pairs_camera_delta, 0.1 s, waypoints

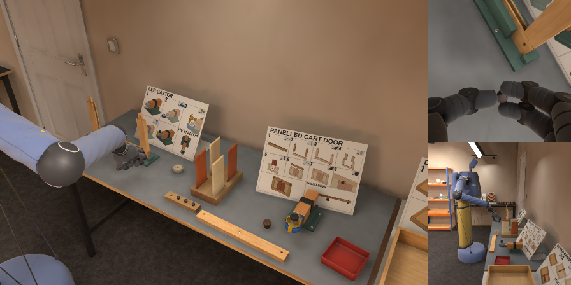R -375 100 1727, 10 39 91, 87 -48 11, 1, tips 0 -14 158, 15 10 160, -15 9 159. Base. Camera 1101, -2 -84 -54

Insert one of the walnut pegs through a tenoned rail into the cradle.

position x=-119 y=-55 z=+88 rotation rx=+22.7 ry=+11.8 rz=+10.4 grip=-1 thumb thumb_x=+0 thumb_y=+2 thumb_z=-1 index index_x=+0 index_y=-3 index_z=-1 middle middle_x=+0 middle_y=-1 middle_z=-1 | base forward=+0 left=+0 turn_left=+0.0
